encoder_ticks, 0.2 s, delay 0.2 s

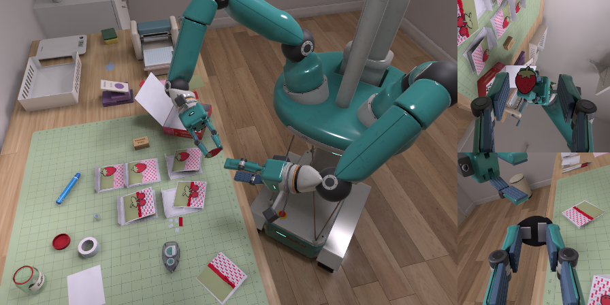R joints 30 34 106 73 67 -127, 543 -223 205, 49 85 -19, 78 -52 -34, 27. L joints -12 53 82 71 51 -19, 592 -121 231, 11 -94 -31, 28 -27 92, 52. Torso joints 499. Camera 1005 118 862, -55 -34 -76, -52 85 0
2394,2439,3252,2881,2808,603,27,1913,2645,2981,2858,2630,1827,52,499

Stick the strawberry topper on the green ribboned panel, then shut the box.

2355,2497,3249,3001,2881,526,26,1897,2685,3000,2990,2632,1725,52,499
